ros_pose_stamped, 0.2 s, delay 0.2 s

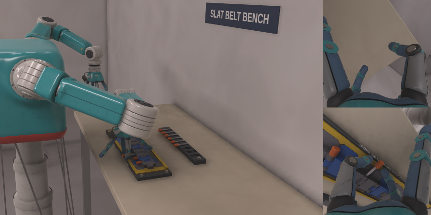R 331 -163 29, 1 0 -100, 1 100 0, 27, tips 0 -20 123, 90 0 114, 0 20 123, -96 0 109. L 325 399 106, 1 0 -100, -100 -1 -1, 62, tips 0 37 123, 97 0 108, 0 -38 123, -96 0 108. Base. Camera 8 -1377 586, 34 90 -29, 94 -35 3
right_pose: {position: {x: 0.3311, y: -0.1634, z: 0.0286}, orientation: {x: 0.007, y: 1.000, z: 0.001, w: 0.006}}
right_gripper: {position: 0.0268}
right_thumb: {thumb_x: 0.0000, thumb_y: -0.0202, thumb_z: 0.1233}
right_index: {index_x: 0.0903, index_y: 0.0000, index_z: 0.1136}
right_middle: {middle_x: 0.0000, middle_y: 0.0200, middle_z: 0.1233}
right_ring: {ring_x: -0.0959, ring_y: 0.0000, ring_z: 0.1089}
left_pose: {position: {x: 0.3253, y: 0.3988, z: 0.1057}, orientation: {x: -0.712, y: 0.702, z: -0.002, w: 0.003}}
left_gripper: {position: 0.0618}
left_thumb: {thumb_x: 0.0000, thumb_y: 0.0375, thumb_z: 0.1228}
left_index: {index_x: 0.0966, index_y: 0.0000, index_z: 0.1081}
left_middle: {middle_x: 0.0000, middle_y: -0.0378, middle_z: 0.1231}
left_ring: {ring_x: -0.0964, ring_y: 0.0000, ring_z: 0.1081}
base: {forward: 0.0000, left: 0.0000, turn_left: 0.000}

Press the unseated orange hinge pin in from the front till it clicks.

right_pose: {position: {x: 0.3083, y: -0.1706, z: 0.0292}, orientation: {x: 0.016, y: 1.000, z: -0.007, w: 0.010}}
right_gripper: {position: 0.0272}
right_thumb: {thumb_x: 0.0000, thumb_y: -0.0200, thumb_z: 0.1232}
right_index: {index_x: 0.0961, index_y: 0.0000, index_z: 0.1084}
right_middle: {middle_x: 0.0000, middle_y: 0.0202, middle_z: 0.1233}
right_ring: {ring_x: -0.0971, ring_y: 0.0000, ring_z: 0.1085}
left_index: {index_x: 0.0969, index_y: 0.0000, index_z: 0.1085}
left_middle: {middle_x: 0.0000, middle_y: -0.0382, middle_z: 0.1231}
left_ring: {ring_x: -0.0969, ring_y: 0.0000, ring_z: 0.1077}
